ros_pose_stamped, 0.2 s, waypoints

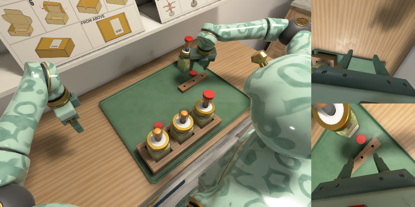R 546 -281 107, 19 -13 -97, -57 -82 -1, 59. L 552 319 180, 0 1 -100, 100 -1 0, 60. Base. Camera 135 260 662, 51 -34 -79, -59 -80 -4
right_pose: {position: {x: 0.5463, y: -0.2814, z: 0.1069}, orientation: {x: 0.948, y: -0.297, z: 0.112, w: 0.031}}
right_gripper: {position: 0.0589}
left_pose: {position: {x: 0.5516, y: 0.3191, z: 0.1796}, orientation: {x: -0.709, y: -0.705, z: -0.004, w: 0.003}}
left_gripper: {position: 0.0599}
base: {forward: 0.0000, left: 0.0000, turn_left: 0.000}

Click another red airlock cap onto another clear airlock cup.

right_pose: {position: {x: 0.5673, y: -0.2976, z: 0.0792}, orientation: {x: 0.965, y: -0.221, z: 0.135, w: 0.027}}
left_pose: {position: {x: 0.5515, y: 0.3188, z: 0.1797}, orientation: {x: -0.709, y: -0.705, z: -0.004, w: 0.003}}
